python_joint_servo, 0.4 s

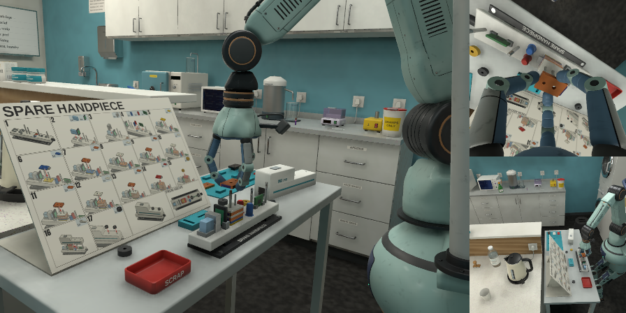R joints -32 7 123 -7 43 -53, 317 195 118, 1 0 -100, 1 100 0, 31, tips 0 -23 146, 21 12 146, -21 12 146. Torso joints 278. Base. Camera -75 800 327, 53 -82 -22, -83 -55 4
arm.servo_j([-0.552, 0.129, 2.140, -0.116, 0.755, -0.928])
arm.gripper.move(0.031)
arm.move_thumb(0.000, -0.023, 0.146)
arm.move_index(0.021, 0.012, 0.146)
arm.move_middle(-0.021, 0.012, 0.146)
torso.move(0.278)
base.move(0.000, 0.000, 0.000)

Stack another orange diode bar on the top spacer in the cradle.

arm.servo_j([-0.544, 0.131, 2.147, -0.099, 0.739, -0.948])
arm.gripper.move(0.016)
arm.move_thumb(0.000, -0.019, 0.145)
arm.move_index(0.012, 0.009, 0.143)
arm.move_middle(-0.013, 0.008, 0.143)
